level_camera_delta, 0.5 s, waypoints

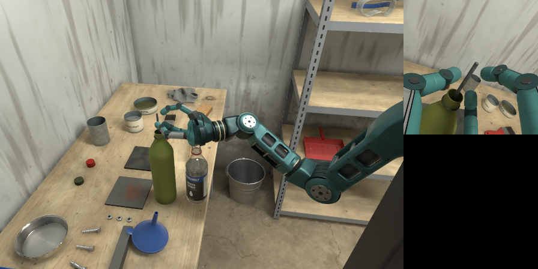R -113 480 708, -92 0 40, 40 0 92, 31, tips 0 -23 152, 21 12 152, -21 12 152. Camera 820, 0 60 80, 100 0 0

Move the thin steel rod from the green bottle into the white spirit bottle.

R490500504500500500499t500500500i499500500m501500500
